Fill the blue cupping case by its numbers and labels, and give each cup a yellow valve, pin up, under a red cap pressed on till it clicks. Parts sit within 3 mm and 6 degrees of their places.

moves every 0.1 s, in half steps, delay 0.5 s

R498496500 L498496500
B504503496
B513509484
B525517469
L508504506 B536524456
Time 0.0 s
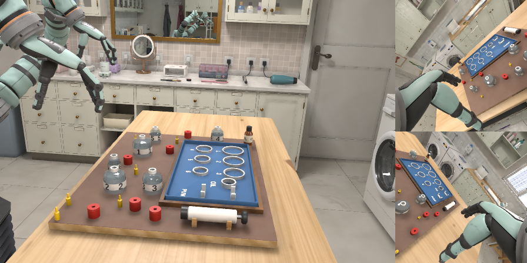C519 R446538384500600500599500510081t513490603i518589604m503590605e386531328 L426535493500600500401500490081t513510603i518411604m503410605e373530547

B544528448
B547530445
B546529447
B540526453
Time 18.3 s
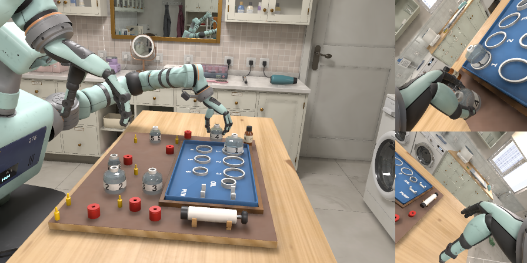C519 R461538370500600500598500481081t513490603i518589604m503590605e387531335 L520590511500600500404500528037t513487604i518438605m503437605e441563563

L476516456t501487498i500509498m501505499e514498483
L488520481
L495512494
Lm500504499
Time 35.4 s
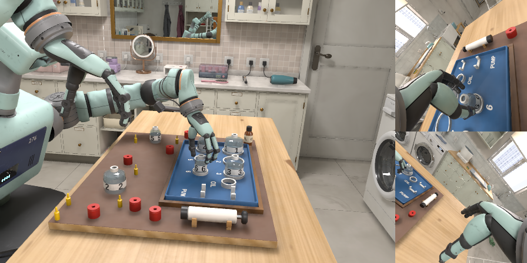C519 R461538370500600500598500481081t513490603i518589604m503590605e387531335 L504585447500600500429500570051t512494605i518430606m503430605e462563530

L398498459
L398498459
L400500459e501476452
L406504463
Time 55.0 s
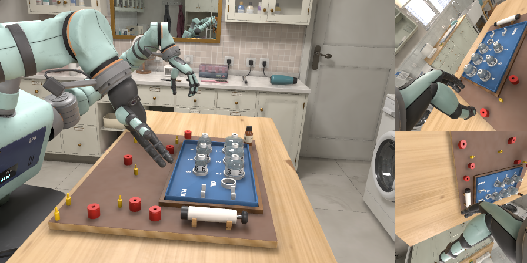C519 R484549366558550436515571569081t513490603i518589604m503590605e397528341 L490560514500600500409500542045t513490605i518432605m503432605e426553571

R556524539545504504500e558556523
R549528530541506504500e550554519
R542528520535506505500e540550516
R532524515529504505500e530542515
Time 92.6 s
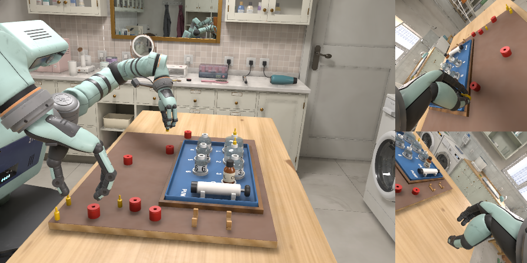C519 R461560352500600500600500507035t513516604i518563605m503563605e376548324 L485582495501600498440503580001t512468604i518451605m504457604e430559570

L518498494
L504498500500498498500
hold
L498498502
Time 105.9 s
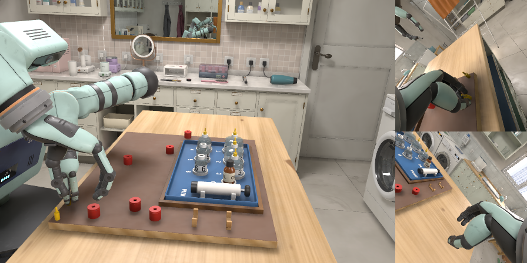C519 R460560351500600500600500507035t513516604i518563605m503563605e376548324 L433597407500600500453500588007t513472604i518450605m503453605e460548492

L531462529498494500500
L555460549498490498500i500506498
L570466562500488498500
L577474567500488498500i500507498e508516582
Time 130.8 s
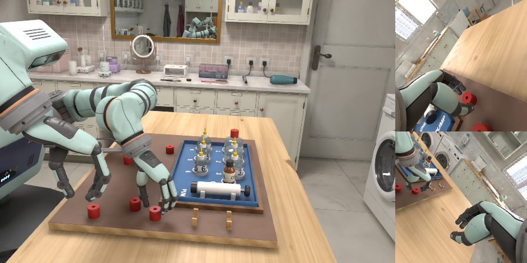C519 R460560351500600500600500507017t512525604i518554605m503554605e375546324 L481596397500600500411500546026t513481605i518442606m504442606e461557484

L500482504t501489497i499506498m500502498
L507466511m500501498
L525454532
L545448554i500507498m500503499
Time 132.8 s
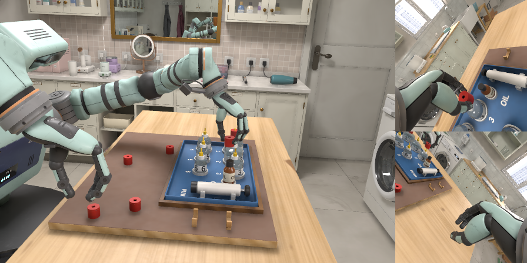C519 R460560351500600500600500507017t512525604i518554605m503554605e374546324 L526572444500600500411500547018t512478604i518447605m503448605e464555512

L496500502
L498512502494500505500
L498522502491500507500
L498524502492500505500
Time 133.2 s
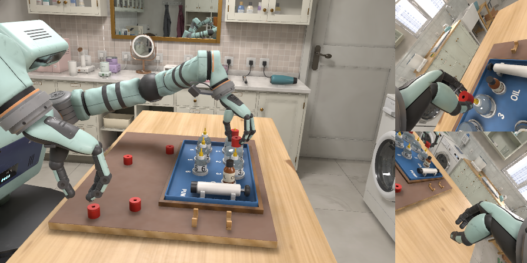C519 R460560351500600500600500507017t512525604i518554605m503554605e374546324 L528574447500600500411500546018t512478604i518447605m503448605e464556513

L498520502
L496514502
L496512502
L496510502
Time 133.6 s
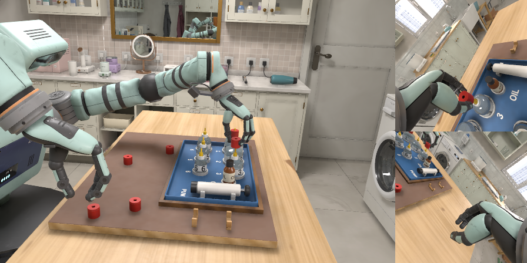C519 R460560351500600500600500507017t512525604i518554605m503554605e374546324 L528576446498600497411499546018t512478604i518447605m503448605e465558514

L498506502
L498502502
hold
hold
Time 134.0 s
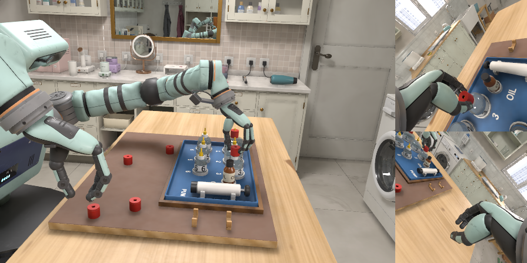C519 R460560351500600500600500507017t512525604i518554605m503554605e374546324 L528581446497600495411499547018t512478604i518447605m503448605e465560515

hold
hold
Lt501493499i500504499m500502500
L498498502t500499500i500501500m500501500
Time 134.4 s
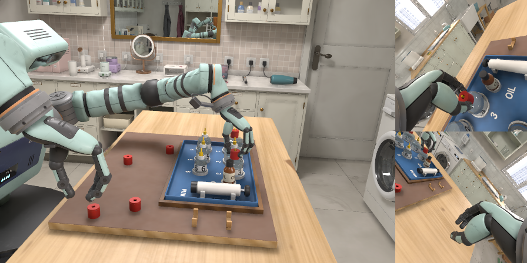C519 R460560351500600500600500507017t512525604i518554605m503554605e374546324 L528583446497600495411499547018t512478604i518447605m503448605e465562516

Lt500501500i500499500m500499500
Lt500501500i500498500m500498500
L496496502t500502500i500498500m500497500
L496490502t500502500i500497500m500497500
L498476502t500504500i500494500m500494500
L496466502t500502500m500494500
L483474510
L473488515t501500500
L479502512
L489512507
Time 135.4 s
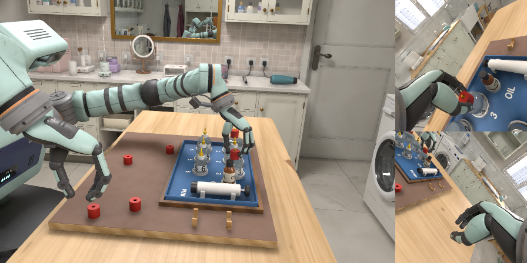C519 R460560351500600500600500507017t512525604i518554605m503554605e374546324 L528582446497600495411499547025t512481605i518443606m503444605e465560515

L496520504
L498528504
L498528504
Li500501500
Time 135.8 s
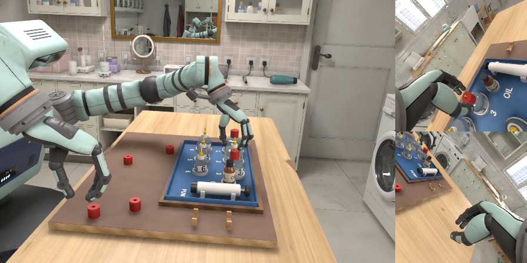C519 R460560351500600500600500507017t512525604i518554605m503554605e374546324 L524578448497600495411500547032t512483605i518439606m503439605e464559519

L502526502503500506500m500502501
Li500502500
Li500502500m501502502
L500522504t500501500i500500501m501499503
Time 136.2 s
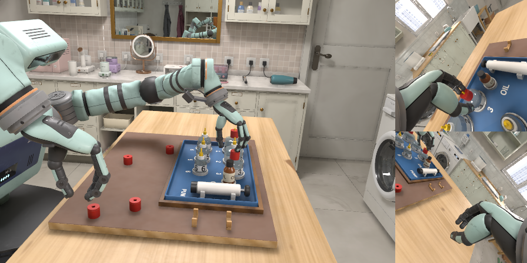C519 R460560351500600500600500507017t512525604i518554605m503554605e374546324 L523579448499600494411502546033t513483605i518438605m503437604e464561520

L500510504i500499501
L498496502
L490480497t500501500i500498500m500498502
L477466486
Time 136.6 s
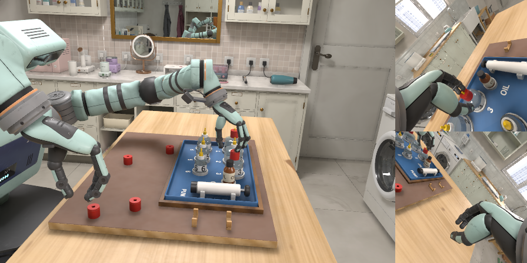C519 R460560351500600500600500507017t512525604i518554605m503554605e375546324 L523580448499600494411502546032t513483605i518438605m503438604e464561520

L453472468502500500500m500499500
L431490452m500500499e497480486
L423508445
L422518443502500500500
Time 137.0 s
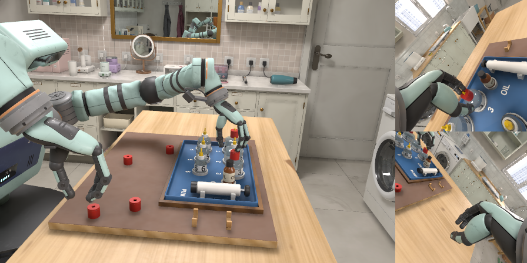C519 R461560351500600500600500507017t512525604i518554605m503554605e375547324 L523578448497600495411500546034t513484605i518438606m504438606e464559519

L424522441
L422524441502500500500
L420522443
L420522443502500500500
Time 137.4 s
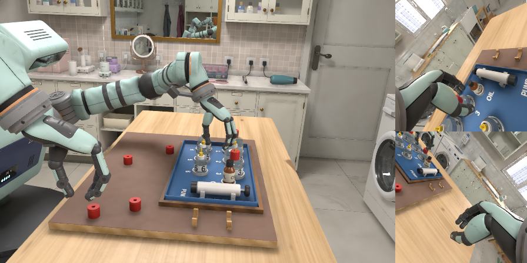C519 R460560351500600500600500507017t512525604i518554605m503554605e375547324 L510576438498600496411500546035t513484605i518437605m504437606e464555517

L422522443
L424524443500500498500
L426526445502500498500
L431524450
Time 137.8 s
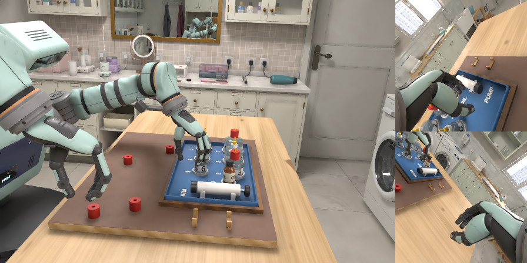C519 R460560351500600500600500507017t512525604i518554605m503554605e375547324 L493582424499600498411500546035t513484605i518437605m504437606e463552509

L448520463
L470516479
L485510493
hold
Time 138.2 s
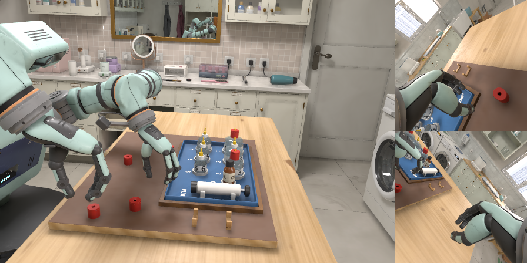C519 R460560351500600500600500507017t512525604i518554605m503554605e375547324 L477588411500600500411500546035t513484605i518437605m504437606e462549497

L498498502
hold
hold
hold
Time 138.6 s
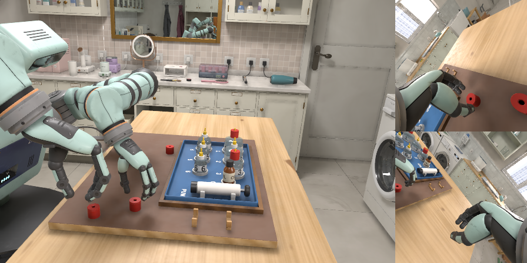C519 R460560351500600500600500507017t512525604i518554605m503554605e375547324 L469592405500600500411500546035t513484605i518437605m504437606e460549491

L498512502t500494500i500505500m500506500
L498524502
L498522502t500494500i500505500m500506500
L496512502t500495500i500506500m500506500
L496504502t500495500i500506500m500506500
Lt500500499i500504500m500506500
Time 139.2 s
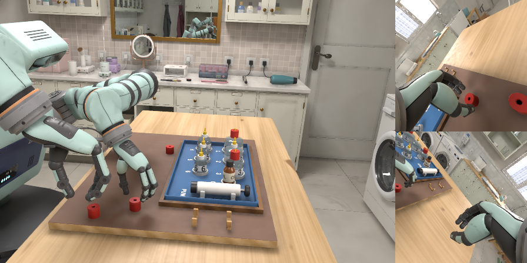C519 R460560351500600500600500507017t512525604i518554605m503554605e375547324 L469592405500600500411500546034t513484605i518437605m504437606e461550491

Lt500495499i500502499m500501499
L500496502t501490497i499505498m500501498
L500484502t501485496i499506498m500502498
L503466506t501487496
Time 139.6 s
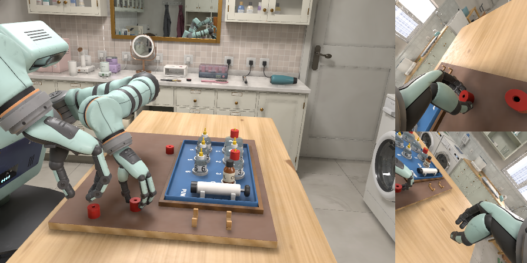C519 R460560351500600500600500507017t512525604i518554605m503554605e375547324 L469597405500600500411500546021t513478605i518443606m504445606e461552491

L518448522i500508498m500504499
L536438543
L552444559m500505498
L562456566
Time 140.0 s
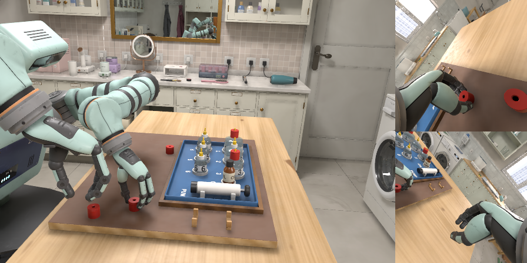C519 R460560351500600500600500507017t512525604i518554605m503554605e375547324 L469596405500600500411500546019t513477604i518445605m504446605e461551491

L567466570
L567472572
L567476572
L569476572
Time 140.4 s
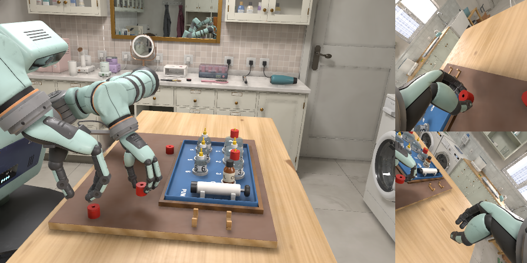C519 R460560351500600500600500507017t512525604i518554605m503554605e375547324 L475585411500600500411500546018t513476604i518444605m503446605e461547499

L567478572
L567478572
L569476572
L569476572
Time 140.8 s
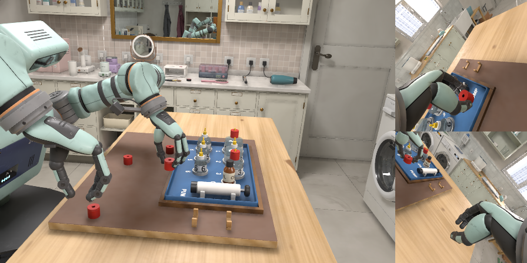C519 R460560351500600500600500507017t512525604i518554605m503554605e375547324 L488580424499600500411500546018t513476604i518445605m503446605e462549510

L567478572
L567482572
L565490572
L561500567
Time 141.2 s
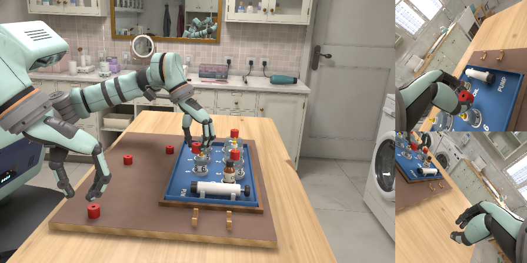C519 R460560351500600500600500507017t512525604i518554605m503554605e375547324 L506574442499600500411500546018t513476604i518445605m503446605e462552522

L541510546
L520516524
L507510509
hold
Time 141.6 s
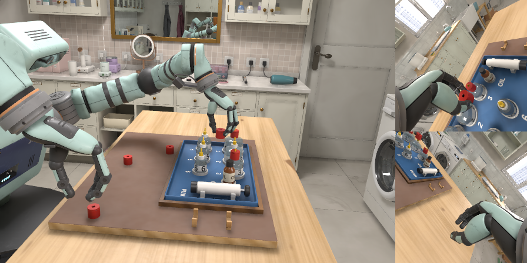C519 R460560351500600500600500507017t512525604i518554605m503554605e375547324 L521571458499600500411499546018t513476604i518445605m503446605e462554526

hold
hold
hold
hold
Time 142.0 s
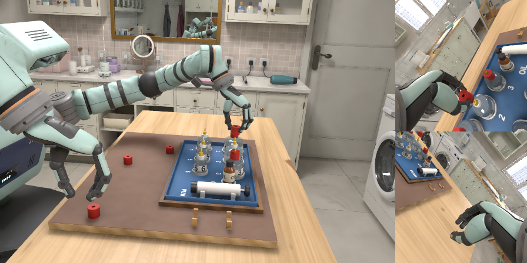C519 R460560351500600500600500507017t512525604i518554605m503554605e375547324 L530574466499600500411500546018t513476604i518445605m503446605e462557527

L496498500
Lt500489497i499509497
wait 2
L496510504496500498500
L492524505492500499500
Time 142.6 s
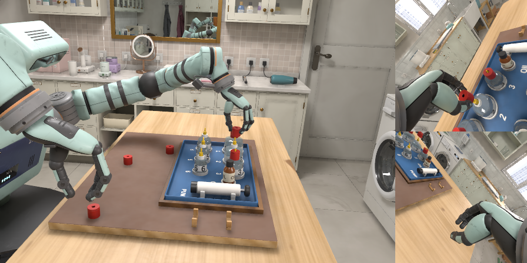C519 R460560351500600500600500507017t512525604i518554605m503554605e375547324 L530574466500600500411500546018t513476604i518445605m503446605e462557527

L494526505
L496520504
L498516502
L498512500
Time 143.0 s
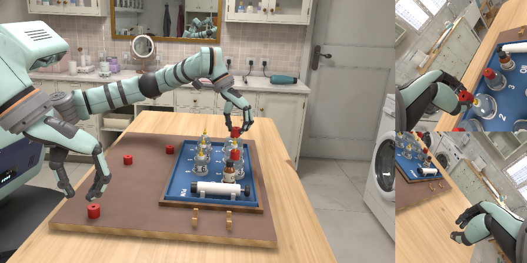C519 R460560351500600500600500507017t512525604i518554605m503554605e375547324 L529575466500600499411501546018t512477604i518445605m503446605e462558529

L496510500
L496506502
L498502502
hold
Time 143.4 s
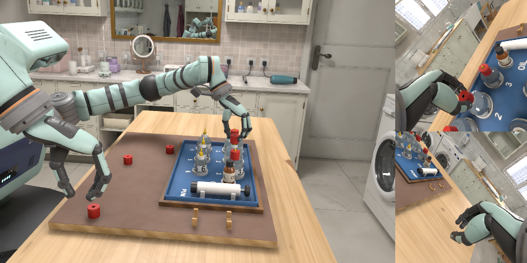C519 R460560351500600500600500507017t512525604i518554605m503554605e375547324 L529580466500600496411502546018t512477604i518445605m503446605e462561531

hold
Lt500491498i499506498m500503499
L498498502t500497500i500502500m500501500
Lt500501500i500499500m500499500
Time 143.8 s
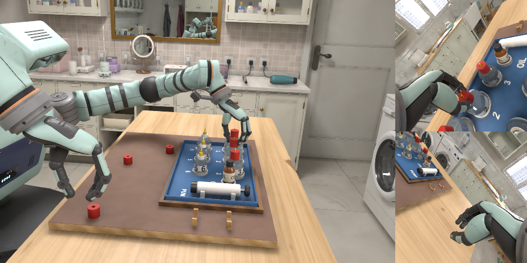C519 R460560351500600500600500507017t512525604i518554605m503554605e375547324 L529582466500600496411502546018t512477604i518445605m503447605e462562532

Lt500501500i500499500
L498496502t500502500i500498500m500498500
L498490502t500502500i500498500m500497500
L496476500t500504500i500496500m500496500
L494466503t500503500i500497500m500495500
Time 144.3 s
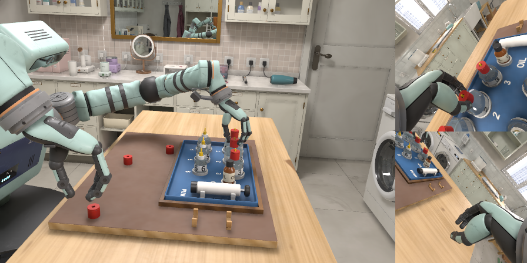C519 R460560351500600500600500507017t512525604i518554605m503554605e375547324 L529582466500600496411502546021t512478604i518444605m503446605e462562532

L485474507
L475488512i500499500
L479502510
L489510507
L496520502
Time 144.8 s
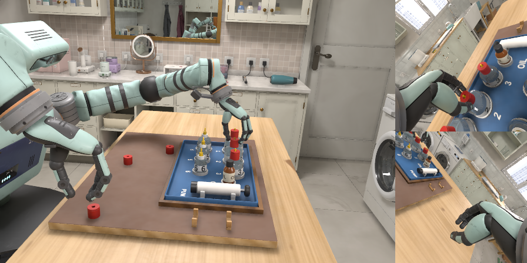C519 R460560351500600500600500507017t512525604i518554605m503554605e375547324 L529579466500600496411502546027t512481604i518441605m503442605e462560531

L498526500
L498528502
hold
Lm501501501
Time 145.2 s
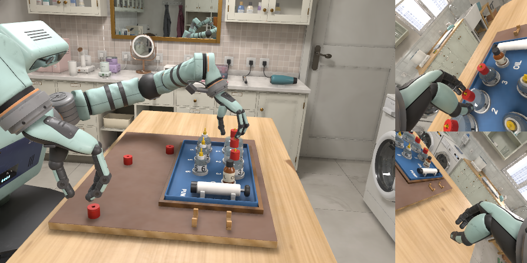C519 R460560351500600500600500507017t512525604i518554605m503554605e375547324 L525578468501600496411502546030t512482604i518439605m503439605e460560535

Lm501501502
L500522502t501502500i500498501m501498502
L500508502
L498492502503502506500i500497501m501497502
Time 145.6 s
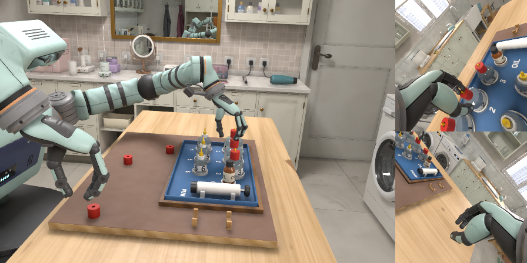C519 R460560351500600500600500507017t512525604i518554605m503554605e375547324 L525579468502600495411504546031t512482604i518438605m503438604e460561536

L488476501502506504500t500501500m501497502
L468462499502510502500m501497502
L433470496500516500500i500500499m500500499
L407488495500524500500i500501500
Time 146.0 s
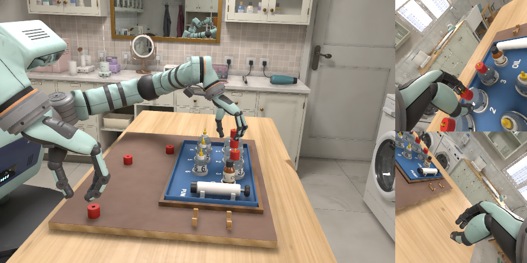C519 R460560351500600500600500507017t512525604i518554605m503554605e375547324 L525579468503600495411504546032t512483604i518439605m503439604e460561536

L397506496502528502500m499501499
L397514496502528502500
L399518493500528502500
L397518494500528502500
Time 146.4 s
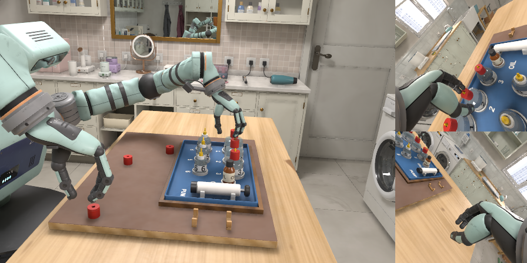C519 R461560351500600500600500507017t512525604i518554605m503554605e375547324 L523576468500600497413502550035t513484604i518436606m504436606e460559536

L395520494502528502500
L395520494502528502500
L397522492500528502500
L399524493502528502500
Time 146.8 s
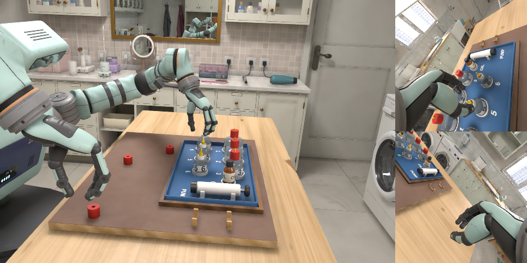C519 R460560351500600500600500507017t512525604i518554605m503554605e375547324 L499576466501600498426502567035t513484604i518437606m503437605e453559548

L403530495502528504500
L411534494500526502500
L439534496500520502500
L468530497500512502500
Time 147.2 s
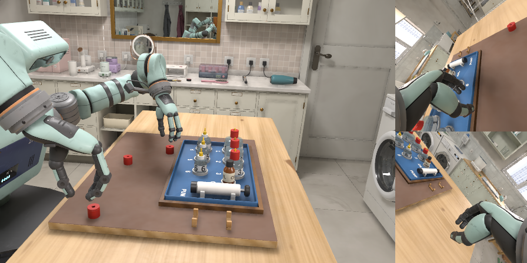C519 R460560351500600500600500507017t512525604i518554605m503554605e375547324 L476581465501600499441502581035t513484604i518437606m503437605e449559554

L486518499500506502500
hold
hold
hold
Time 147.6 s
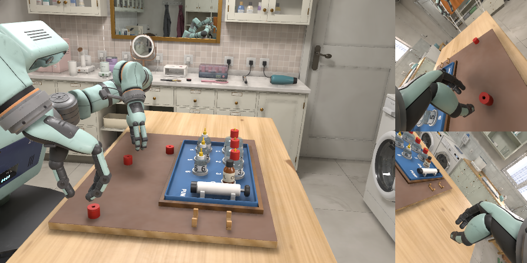C519 R460560351500600500600500507017t512525604i518554605m503554605e375547324 L457588463501600500458501591035t513484604i518437606m503437605e447561557

L498512502t500495500i500507500m500505500
L496526502
L498522502i500507500m500505500
L498512502t500496500i500507500m500505500
